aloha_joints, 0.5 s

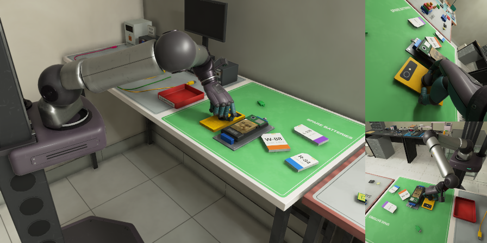R joints 44 70 71 97 -100 94 132, 557 -104 9, 0 0 -100, 14 -99 0, 23, tips 16 20 107, 17 71 108, 6 45 64, -10 43 56, -22 41 51. Torso joints 603. Camera -61 -857 572, 44 74 -51, 85 -52 0
[0.772, 1.226, 1.243, 1.687, -1.743, 1.645, 2.301, 0.24, 0.016, 0.020, 0.107, 0.017, 0.071, 0.108, 0.006, 0.045, 0.064, -0.010, 0.043, 0.056, -0.022, 0.041, 0.051, 0.603]

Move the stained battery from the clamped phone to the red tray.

[0.797, 1.171, 1.289, 1.683, -1.697, 1.671, 2.253, 0.38, 0.015, 0.011, 0.113, 0.015, 0.083, 0.114, 0.006, 0.044, 0.073, -0.010, 0.042, 0.064, -0.022, 0.040, 0.058, 0.602]
